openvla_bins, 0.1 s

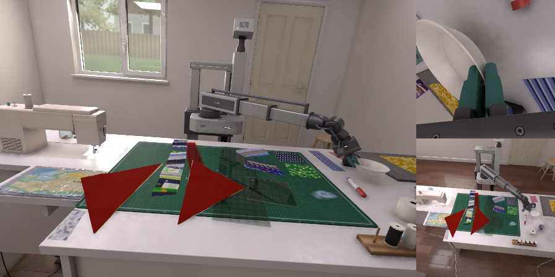R 637 104 946, 49 87 0, -76 42 50, 5. Base. Camera 1187, 7 -95 -31

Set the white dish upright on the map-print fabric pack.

114 123 139 128 130 129 0 128 128 128
